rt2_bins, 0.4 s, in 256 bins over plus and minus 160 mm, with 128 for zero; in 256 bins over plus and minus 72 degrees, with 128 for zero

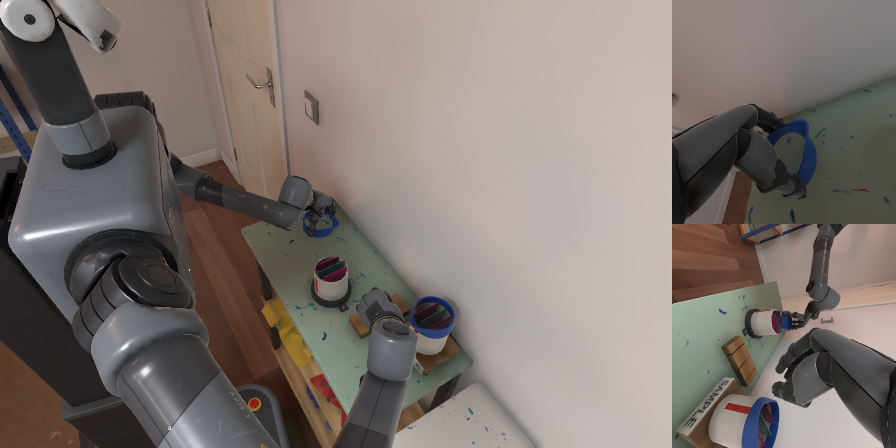R 480 -126 192, 60 23 -76, -31 95 5, 12, tips 17 32 123, 25 61 124, 6 61 125, -13 40 67. L 461 304 78, -6 8 -99, -78 -63 -1, 86, tips 17 0 125, 29 -101 125, 6 -104 124, -17 -97 122. Camera 209 -550 951, 24 67 -70, 95 -32 1

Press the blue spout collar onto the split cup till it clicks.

0 128 128 128 128 128 128 223 128 128 128 128 128 128 128 128 128 128 128 128 127 120 150 128 129 99 65 128 128 128 128 128 128 128 128 128 128 128 128
